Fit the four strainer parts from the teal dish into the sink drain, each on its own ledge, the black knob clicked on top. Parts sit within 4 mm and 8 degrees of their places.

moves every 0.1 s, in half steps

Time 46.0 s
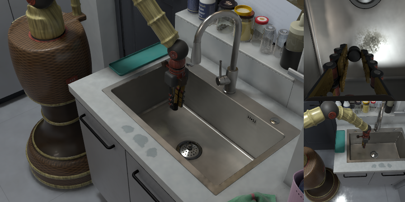C541 R518771549499600501421500439026e451627587

R519568422
R526560418
R534552414
R537544411
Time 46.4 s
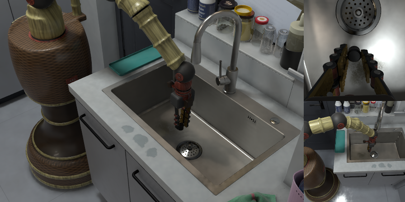C541 R524784531499600501421500439026e455645577

R540532416
R536520428
R529510447
R518504466
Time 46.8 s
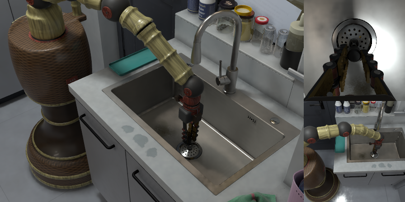C541 R531788517499600501421500439026e457662569

R510500484
hold
hold
hold
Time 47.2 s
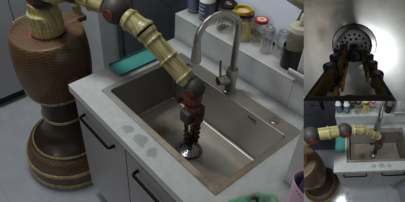C541 R532789516500600500421500439026e458665569

hold
hold
hold
hold
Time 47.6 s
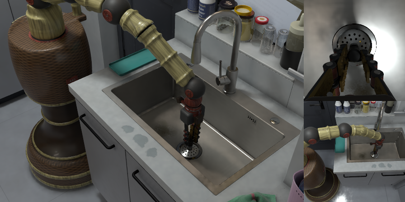C541 R532789516500600500421500439026e458665569

hold
R499502502
R499510502
R497516501
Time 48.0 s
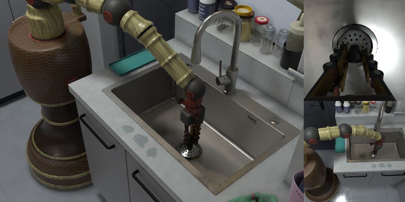C541 R532790516500600500421500439026e458666569

R496516501
R493520502
R492528504
R490532505
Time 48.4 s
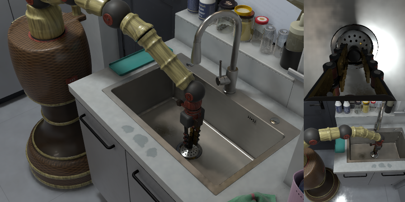C541 R532793516500600500421500439026e458669568

R491522507
hold
R489522507
hold
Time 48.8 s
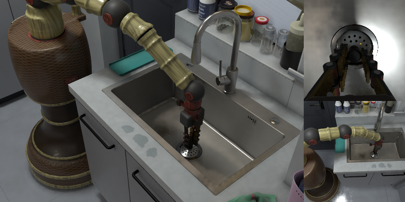C541 R532793516500600499421499439026e458669569

hold
R494510504
R497498501
R499488502
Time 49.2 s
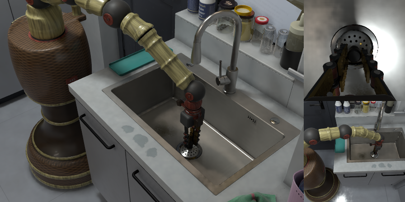C541 R532793516500600500421499439026e458669569

R497482501
hold
hold
R497492501
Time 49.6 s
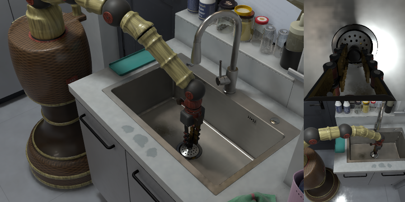C541 R532791516500600500421500439025e458667569

hold
hold
R496500501
R496504501
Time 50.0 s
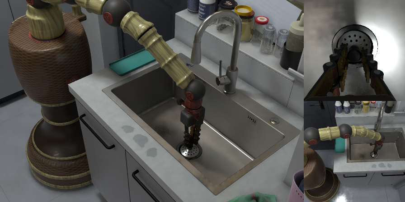C541 R532792516500600500421500439025e458667569

R496506501
R497504501
hold
hold
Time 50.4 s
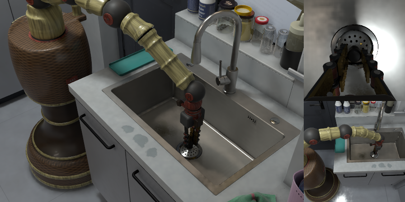C541 R532793516500600500421500439025e458669568

R497498501500500500513
hold
hold
hold
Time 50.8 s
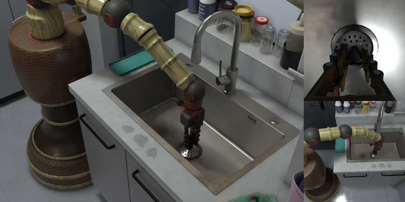C541 R532793516500600500421500439027e458669569

hold
hold
hold
hold
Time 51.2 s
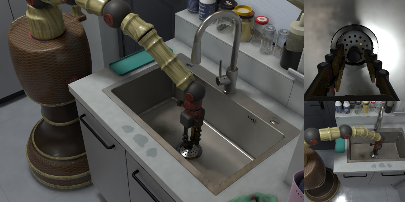C541 R532793516500600500421500439039e458669569

R494486504501500498528
R490466509
R477454524
R456458546
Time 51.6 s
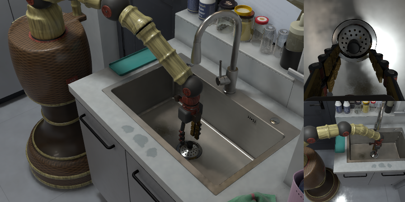C541 R529787520501600500421501439062e457661569

R436470567
R429472577
R426466578
R429452575
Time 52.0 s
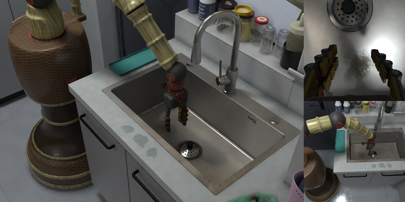C541 R515782535501600500421501439067e452641576

R434438568
R438424563
R445418555501500503500
R451416549
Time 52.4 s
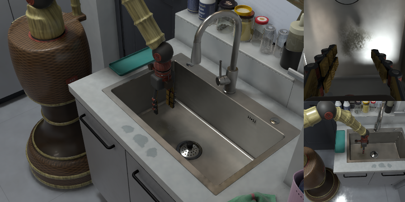C541 R503767548501600499421501439067e443621584

R461426539
R471444530
R481464517
hold
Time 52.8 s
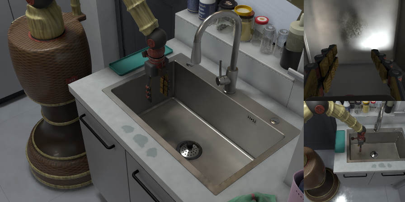C541 R497757553501600500421500439067e437610590

R497494501
hold
hold
hold
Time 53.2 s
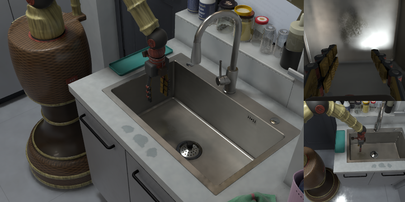C541 R498757553500600500421500439067e437610590

hold
hold
hold
hold
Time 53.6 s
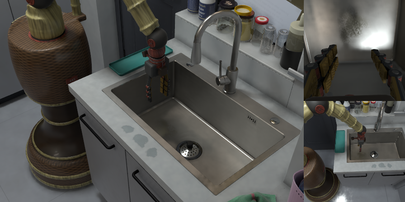C541 R498757553500600500421500439067e437610590

hold
hold
hold
hold
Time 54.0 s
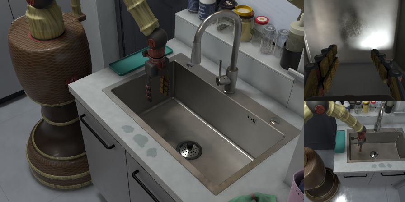C541 R498757553500600500421500439067e437610590

hold
hold
hold
hold
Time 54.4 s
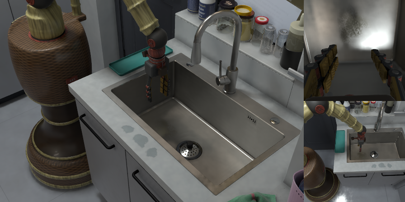C541 R498757553500600500421500439067e437610590

done
